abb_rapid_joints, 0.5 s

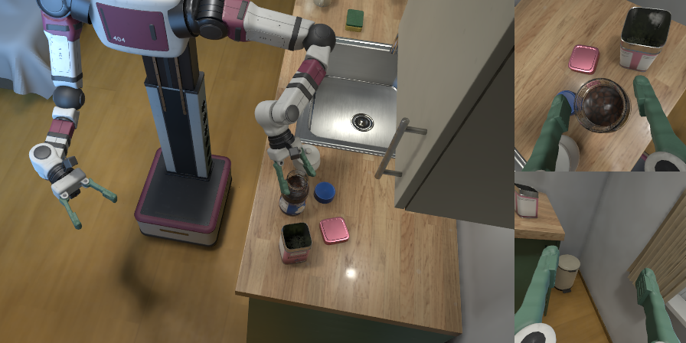R joints 25 2 66 -97 52 -91, 562 1 1080, 52 84 -14, 85 -51 11, 98. L joints -14 86 114 -139 68 81, 362 508 1067, 43 48 -76, 75 -66 1, 81. Torso joints 897. Camera 1024 475 2162, -52 -6 -85, -18 98 3
T_ROB_R: MoveAbsJ [24.8,1.7,65.8,-97.0,52.1,-90.5], vmax, fine, tool0;
T_ROB_R: g_MoveTo 97.7;
T_ROB_L: MoveAbsJ [-13.8,85.8,114.2,-139.3,68.3,81.2], vmax, fine, tool0;
T_ROB_L: g_MoveTo 80.9;
Set_torso [897.1];

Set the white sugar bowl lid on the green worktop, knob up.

T_ROB_R: MoveAbsJ [24.8,1.8,65.8,-96.8,52.1,-90.6], vmax, fine, tool0;
T_ROB_L: MoveAbsJ [-15.7,95.0,118.1,-134.6,67.2,88.5], vmax, fine, tool0;
